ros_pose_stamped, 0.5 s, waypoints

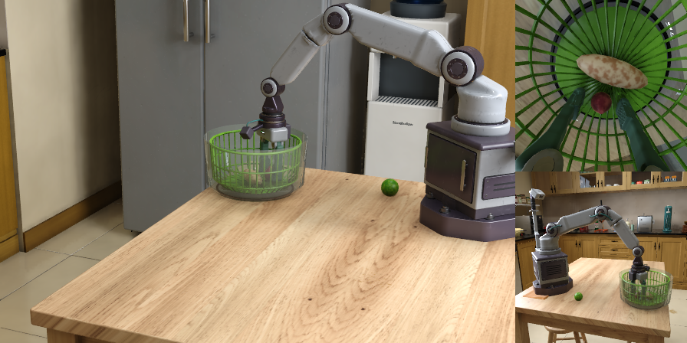R 320 -395 790, 1 0 -100, 5 -100 0, 52. Camera 1159 1476 1433, -38 -88 -30, -92 39 1
pose: {position: {x: 0.3201, y: -0.3952, z: 0.7904}, orientation: {x: 1.000, y: 0.023, z: 0.003, w: 0.002}}
gripper: {position: 0.0519}

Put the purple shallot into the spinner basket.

pose: {position: {x: 0.3202, y: -0.3953, z: 0.8716}, orientation: {x: 1.000, y: 0.023, z: 0.004, w: 0.002}}
